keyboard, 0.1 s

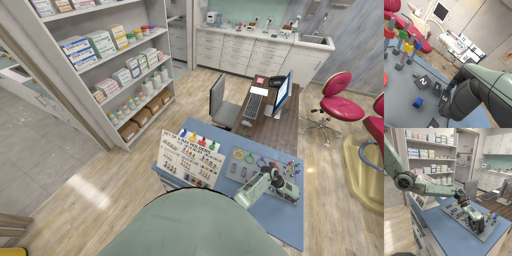R 576 911 221, 20 97 -11, 88 -23 -41, 26, tips 19 25 148, 19 87 150, 8 53 90, -13 48 79. Base. Camera 943, 0 77 64, 100 0 0

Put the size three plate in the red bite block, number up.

> x6 thumb 0 2 0 index 0 -2 0
